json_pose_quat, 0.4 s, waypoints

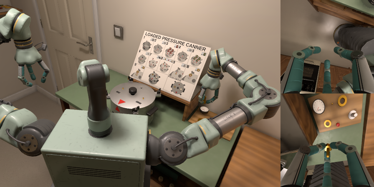R 455 -421 183, -1 5 -100, -97 -23 -1, 15, tips 0 -13 146, 15 8 145, -14 8 146. L 301 351 329, 0 0 -100, 24 -97 0, 41, tips 0 29 146, 25 -14 146, -25 -14 146. Base. Camera -371 -131 771, 82 4 -57, 8 -100 4
{"right": {"position": [0.455, -0.421, 0.183], "rotation": [0.018, -0.785, 0.619, 0.018], "gripper": 0.015, "thumb": [0.000, -0.013, 0.146], "index": [0.015, 0.008, 0.145], "middle": [-0.014, 0.008, 0.146]}, "left": {"position": [0.301, 0.351, 0.329], "rotation": [0.001, -0.993, -0.120, -0.002], "gripper": 0.041, "thumb": [0.000, 0.029, 0.146], "index": [0.025, -0.014, 0.146], "middle": [-0.025, -0.014, 0.146]}, "base": [0.000, 0.000, 0.000]}

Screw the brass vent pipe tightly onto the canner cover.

{"right": {"position": [0.440, -0.340, 0.235], "rotation": [0.010, -0.935, 0.355, 0.026], "gripper": 0.000, "thumb": [0.000, -0.002, 0.140], "index": [0.001, -0.001, 0.137], "middle": [0.001, 0.001, 0.137]}, "left": {"position": [0.302, 0.351, 0.329], "gripper": 0.042, "index": [0.025, -0.015, 0.146]}}
